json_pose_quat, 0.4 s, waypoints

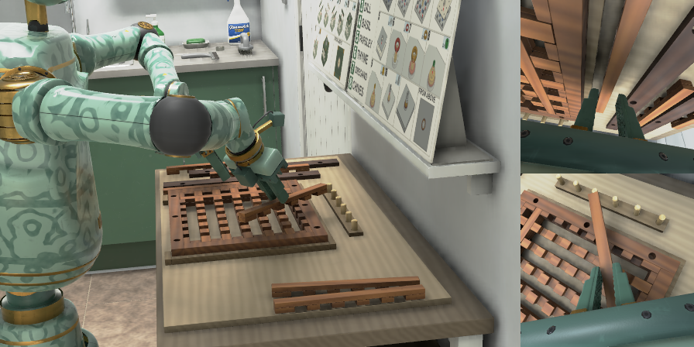R 504 -90 95, 45 36 -82, 64 -77 1, 17. L 424 229 57, 50 0 -87, 1 100 0, 26. Base. Camera 300 -1679 606, 10 95 -28, 99 -12 -5
{"right": {"position": [0.504, -0.090, 0.095], "rotation": [0.099, -0.896, -0.325, -0.286], "gripper": 0.017}, "left": {"position": [0.424, 0.229, 0.057], "rotation": [0.259, 0.003, 0.966, 0.001], "gripper": 0.026}, "base": [0.000, 0.000, 0.000]}

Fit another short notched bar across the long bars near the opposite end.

{"right": {"position": [0.448, -0.079, 0.095], "rotation": [0.034, -0.947, -0.117, -0.298], "gripper": 0.000}, "left": {"rotation": [0.259, 0.003, 0.966, 0.004]}}
